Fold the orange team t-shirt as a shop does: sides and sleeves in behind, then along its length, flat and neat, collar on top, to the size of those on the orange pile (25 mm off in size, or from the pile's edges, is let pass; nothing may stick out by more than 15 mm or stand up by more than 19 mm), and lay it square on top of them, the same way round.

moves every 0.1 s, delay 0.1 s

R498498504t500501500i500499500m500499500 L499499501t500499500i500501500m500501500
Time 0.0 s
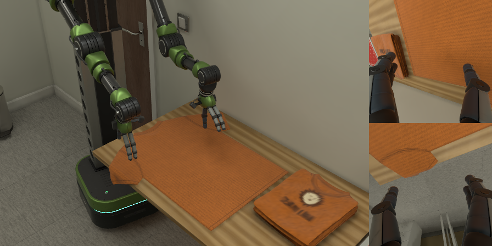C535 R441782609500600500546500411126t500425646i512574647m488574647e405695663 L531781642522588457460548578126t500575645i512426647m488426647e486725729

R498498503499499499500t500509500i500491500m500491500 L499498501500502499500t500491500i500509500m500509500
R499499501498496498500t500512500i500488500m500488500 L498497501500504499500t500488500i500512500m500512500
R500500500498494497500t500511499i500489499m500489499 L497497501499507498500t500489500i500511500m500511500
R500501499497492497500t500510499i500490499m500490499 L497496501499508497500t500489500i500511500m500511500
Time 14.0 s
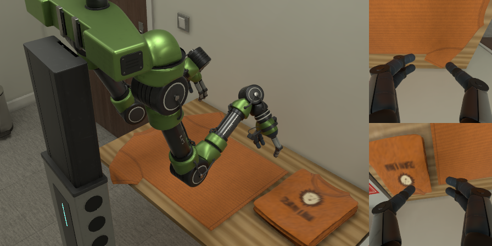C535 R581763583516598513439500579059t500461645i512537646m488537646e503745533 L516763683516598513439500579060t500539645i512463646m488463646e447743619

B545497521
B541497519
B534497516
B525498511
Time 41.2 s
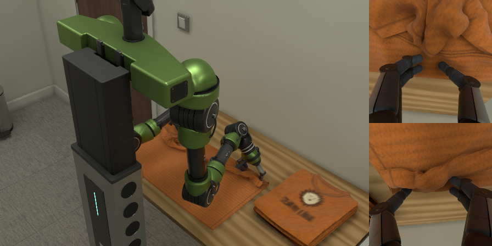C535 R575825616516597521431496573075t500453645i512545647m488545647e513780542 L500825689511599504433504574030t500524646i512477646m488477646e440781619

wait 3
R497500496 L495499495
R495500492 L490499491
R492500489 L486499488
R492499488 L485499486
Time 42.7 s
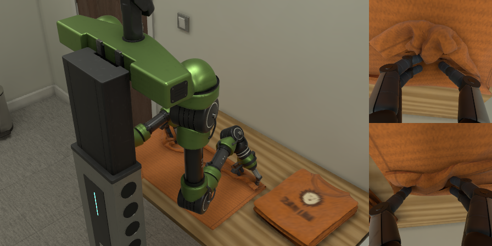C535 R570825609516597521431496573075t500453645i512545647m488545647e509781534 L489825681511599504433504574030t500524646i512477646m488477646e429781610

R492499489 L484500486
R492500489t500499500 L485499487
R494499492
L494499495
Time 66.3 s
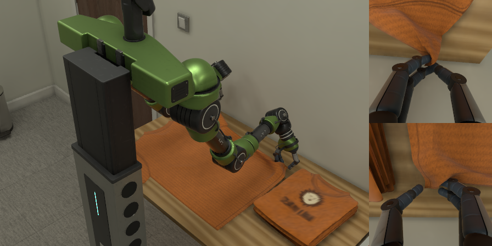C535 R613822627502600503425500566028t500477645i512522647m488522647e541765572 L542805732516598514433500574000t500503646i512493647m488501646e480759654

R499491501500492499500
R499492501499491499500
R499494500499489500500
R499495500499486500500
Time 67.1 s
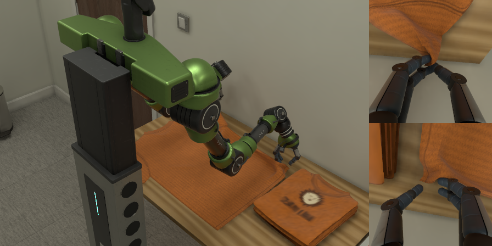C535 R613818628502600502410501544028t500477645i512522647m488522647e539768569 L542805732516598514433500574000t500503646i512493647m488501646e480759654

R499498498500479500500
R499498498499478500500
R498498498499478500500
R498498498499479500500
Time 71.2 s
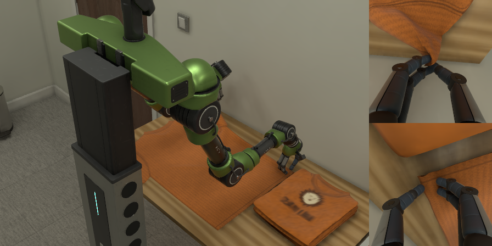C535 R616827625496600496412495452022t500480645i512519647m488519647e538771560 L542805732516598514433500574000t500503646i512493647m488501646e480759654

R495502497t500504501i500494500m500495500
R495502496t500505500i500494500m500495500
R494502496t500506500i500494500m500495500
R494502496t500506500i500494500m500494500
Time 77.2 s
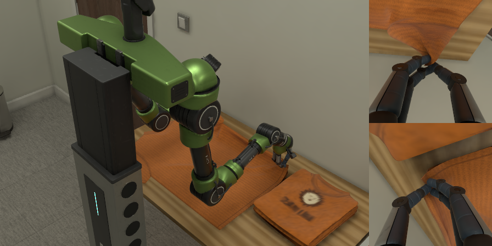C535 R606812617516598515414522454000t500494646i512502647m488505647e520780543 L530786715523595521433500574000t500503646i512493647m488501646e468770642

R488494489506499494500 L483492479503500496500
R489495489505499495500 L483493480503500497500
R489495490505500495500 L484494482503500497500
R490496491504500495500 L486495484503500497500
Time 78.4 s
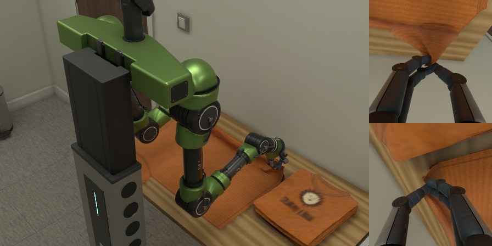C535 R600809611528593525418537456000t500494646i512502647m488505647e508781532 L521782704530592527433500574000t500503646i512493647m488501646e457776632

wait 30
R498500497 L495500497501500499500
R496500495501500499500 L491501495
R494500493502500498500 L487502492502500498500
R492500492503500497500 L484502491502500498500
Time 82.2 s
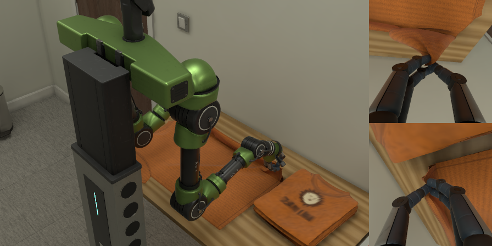C535 R597809608531591528420541457000t500494646i512502647m488506647e503781528 L514783700532590530433500574000t500503646i512493647m488501646e450779627

R490504490504499496500 L478510484503500497500
R490504490503499496500 L478511483503499497500
R490505490503499497500 L479514482503499497500
R491506491503500497500 L480515482
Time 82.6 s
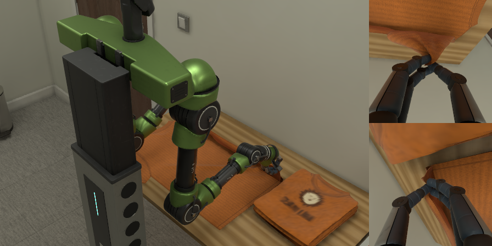C535 R595811606534588532421546458000t500494646i512502647m488506647e497780523 L509786696535588532433500574000t500503646i512493647m488501646e441781620

R491507491502500497500 L480517483502500498500
R492508492502499497500 L482518484502500498500
R492508493502499497500 L483518485503500497500
R494508494502499497500 L485517486
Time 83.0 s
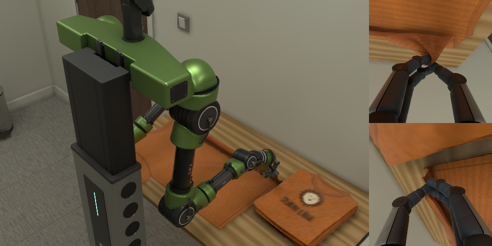C535 R592813603537586534423549459000t500494646i512502647m488506647e493779519 L502791691537586534432500573000t500503646i512493647m488501646e431781612

R494507495502500498500 L486515488502500498500
R496506496502500498500 L489513490
R497504497 L492509493501500499500
hold
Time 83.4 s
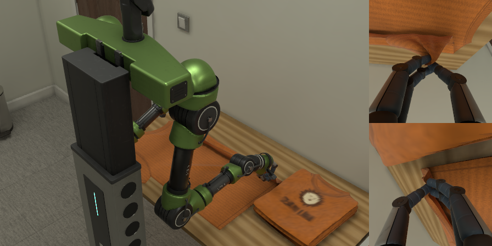C535 R590815601540584536425553460000t500494646i512502647m488506647e490778517 L497797687539584536432500573000t500503646i512493647m488501646e422780606

hold
hold
L499500499
hold
R499499499
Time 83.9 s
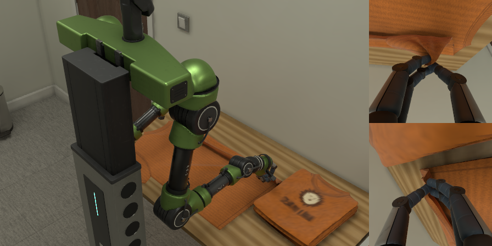C535 R590816601540584537425553460000t500494646i512502647m488506647e489778516 L496798686540584537432500573000t500503646i512493647m488501646e420780604

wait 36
L499500499
R499500499 L497502497501500499500
R498501498501500499500 L494505494502500498500
R497502497502501499500 L491508492503500497500
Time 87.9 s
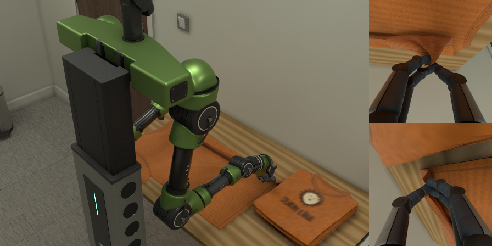C535 R590816601540584537425553460000t500494646i512502647m488506647e489778516 L496799686540584537432500573000t500503646i512493647m488501646e420780604

R496503496502501499500 L489510490504500496500
R496504496503501498500 L488513489504500495500
R496505496503501498500 L487515488505500495500
R496505495503502498500 L486517487505500494500
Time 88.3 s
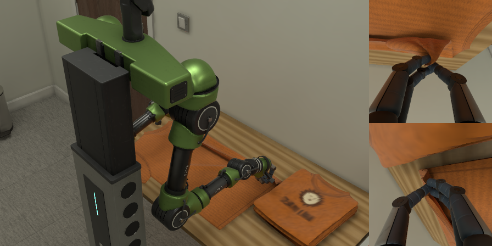C535 R589817600542582539426556462000t500494646i512502647m488506647e488778515 L493802683544580541432500573000t500503646i512493647m488501646e413778600

R496505495503502498500 L486518486505501494500
R496505495503502498500 L486519486505501494500
R496505495503501498500 L486520487505500495500
R496506495503501498500 L487520488505500495500
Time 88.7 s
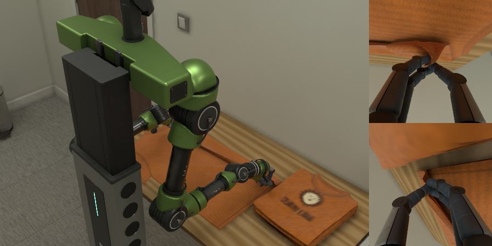C535 R588819598545580540426558466000t500494646i512502647m488506647e486777513 L489808679549575545433500574000t500503646i512493647m488501646e403774593

R496506496503501499500 L488519488504500495500
R496505496503501499500 L489518489504500495500
R496505497503501499500 L490517491504500496500
R497504497502501499500 L491515492503500497500
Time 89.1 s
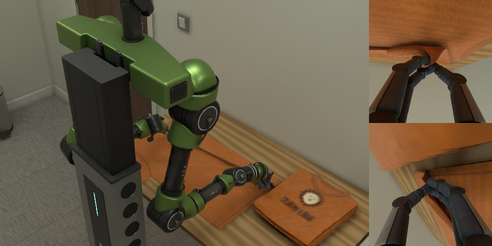C535 R587821597546578543427561468000t500494646i512502647m488506647e484776511 L485814675553570548432500574000t500503646i512493647m488501646e395770590

R497504497502501499500 L493513493503500497500
L495509495
hold
hold
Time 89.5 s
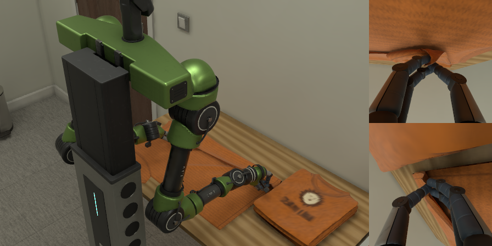C535 R586822596547577544427562470000t500494646i512502647m488506647e483775510 L483818673555567550432500574000t500503646i512493647m488501646e391767589

hold
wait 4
L501500501
hold
hold
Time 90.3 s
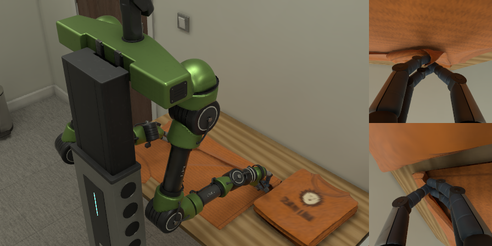C535 R586822596547576544427562470000t500494646i512502647m488506647e483775510 L483818673555567550432500574000t500503646i512493647m488501646e391767589

R500500500
hold
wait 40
R499500499 L497501498
R498500497 L495503496
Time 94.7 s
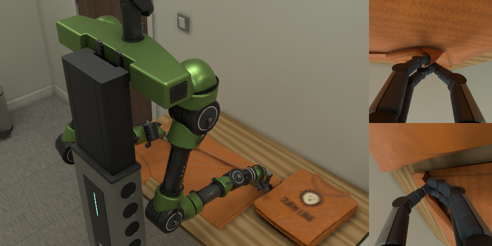C535 R586822596547576544427562470000t500494646i512502647m488506647e483775510 L483818674555567550432500574000t500503646i512493647m488501646e391767589

R497500496 L493504494
R496500496 L493505493
R496500496 L493505493
R496500496 L493505493
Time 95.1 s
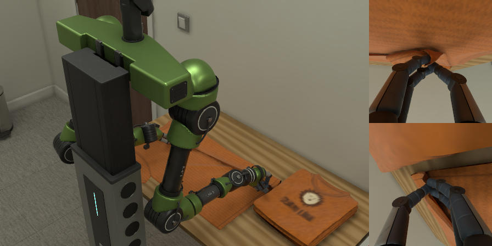C535 R585822595547576544427562471000t500494646i512502647m488506647e482775510 L481820672555567550432500574000t500503646i512493647m488501646e389766588

R496500495 L493505493
R496500496 L493504493
R497500497 L495503495
hold
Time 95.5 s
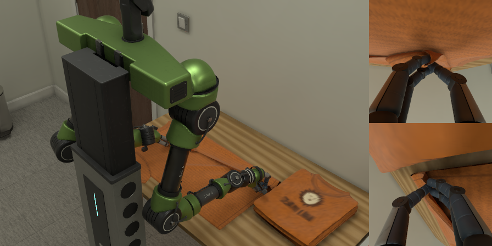C535 R584822594547577544427562470000t500494646i512502647m488506647e481774509 L479821670555567550432500574000t500503646i512493647m488501646e387764588

R500500499
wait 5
Rt500526484i500481489m500479489 Lt500475483i500522488m500517489
Rt500512492i500494495m500491494 Lt500491492i500509494m500503495
Rt500494498i500510499m500507498 Lt500511499i500493499m500486500
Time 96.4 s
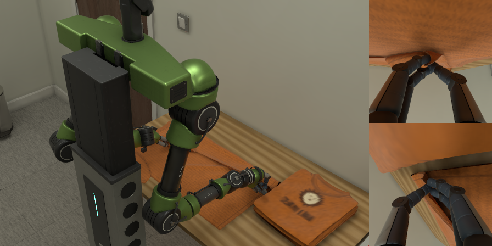C535 R583822594547576544427562470000t500494646i512502647m488506647e481774508 L478821669555567550432500574000t500503646i512493647m488501646e386764588

Rt500486500i500514500m500513500 Lt500518501i500486500m500480501
Rt500484502i500518501m500514501 Lt500522502i500484501
Rt500489502i500512501m500509501 Lt500514501i500489500m500487501
Rt500497500i500505500m500503500 Lt500505500i500496500
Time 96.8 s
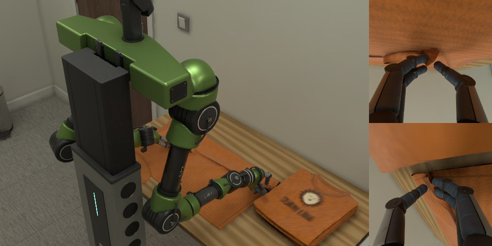C535 R583822594547576544427562470015t500483645i512514646m488516646e481774508 L478821669555567550432500574019t500519645i512482647m488484646e386764588

Lm500497500
Rt500501500 L499500499t500499500
R499499499
hold
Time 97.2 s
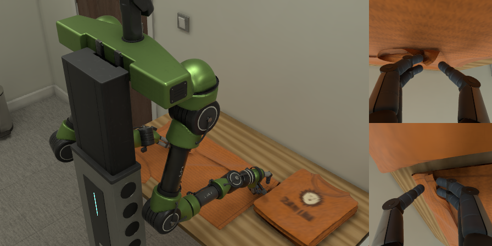C535 R583822594547576544427562470022t500480645i512519646m488519646e481774508 L478821669555567550432500574029t500524645i512477647m488478646e386764588

R499499499 L499500499
R499499499
R499499499 L499500499
R499499499
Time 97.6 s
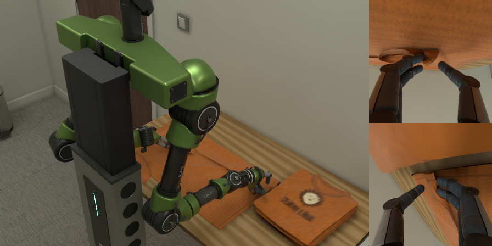C535 R583822593547576544427562470022t500480646i512519646m488519646e480774508 L478821669555567550432500574029t500523645i512477647m488478646e386764588

R499499499 L499500499
hold
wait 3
R499500499t500499500i500501500m500501500 L499499499t500501500i500499500m500499500
R498499498499500501500t500497500i500503500m500503500 L496499497499500501500t500506500i500495500m500494500
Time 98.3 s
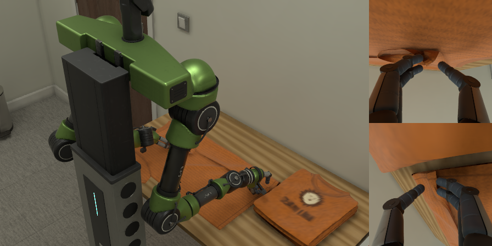C535 R583822593547576544427562470022t500480646i512519646m488519646e480774508 L477821669555567550432500574029t500523645i512477647m488478646e385763588

R496497497498500502500 L493498494498500502500
R494495495498500503500 L490497491498500503500i500496500
R492493494497500503500 L488496489497500503500
R491491493496501504500 L488495490496500504500
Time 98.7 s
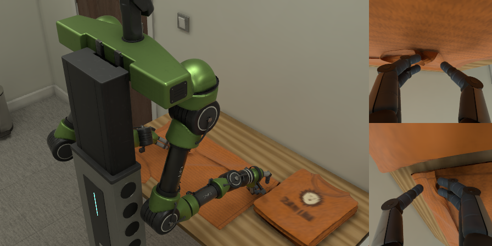C535 R582821592547578543427561470027t500477646i512522646m488522646e479773507 L476821668554568549432500574038t500528646i512473647m488473647e384762588

R490489493495501506500 L490493491495501506500
R489486493493501509500 L493490494493502510500
R487485493491501511500 L496488496491504513500
R485483494489502513500 L498485497489504515500
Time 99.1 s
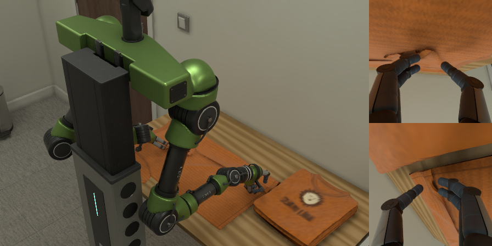C535 R579818590542582538422554468028t500477646i512522646m488522646e478773505 L472819664549574545433499574040t500529645i512472647m488472647e381760587

R484481495488502514500 L499482497488505516500
R483480496488502514500 L499480498488505516500
R483479496489502514500 L500478498489505516500
R483479496490502513500 L500478498489505515500
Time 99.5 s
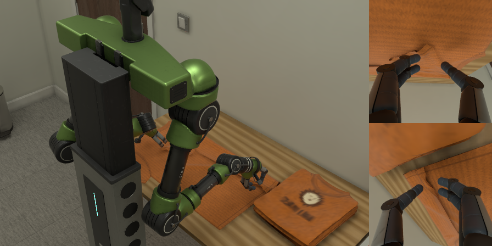C535 R573812588530592527415538464028t500477646i512522646m488522646e481774506 L471814663538586533437497578040t500529645i512472647m488472647e388764586

R484480497491502512500 L501479498490504514500
R486482498491502510500 L501481499491503512500
R489484499493501508500 L501483499493503510500
R492489499495501506500 L501488499495502507500
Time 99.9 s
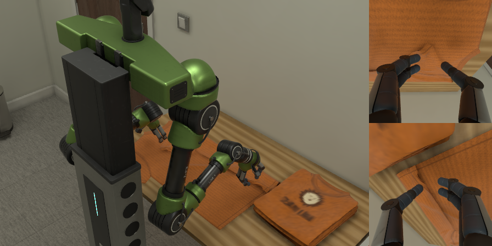C535 R569807587519597517410524463028t500477646i512522646m488522646e486776508 L471808662526594523441496581040t500529645i512472647m488472647e396770590

hold
hold
hold
hold
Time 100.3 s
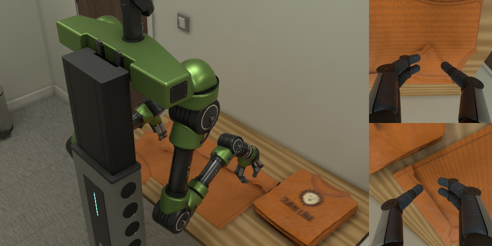C535 R566804586513598512409516463028t500477646i512522646m488522646e489777510 L471805662519597518443496582040t500529645i512472647m488472647e400772593

hold
B498500500
B491500500
B480501501
B470502501
